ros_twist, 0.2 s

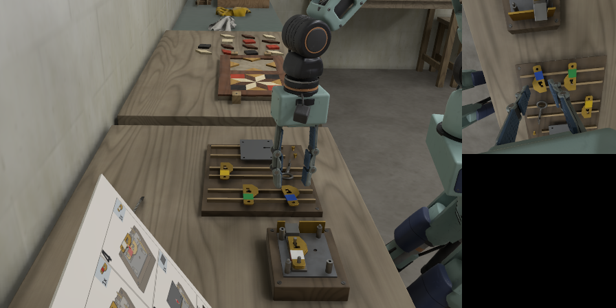R 416 234 64, 1 0 -100, 93 37 1, 48. Base. Camera 376 1044 520, 18 -87 -46, -98 -21 1

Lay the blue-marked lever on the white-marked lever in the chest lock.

twist: {linear: {x: 0.001, y: -0.006, z: -0.070}, angular: {x: 0.00, y: 0.00, z: 0.00}}
gripper: {position: 0.043}
cmd_vel: {linear: {x: 0.000, y: 0.000}, angular: {z: 0.00}}
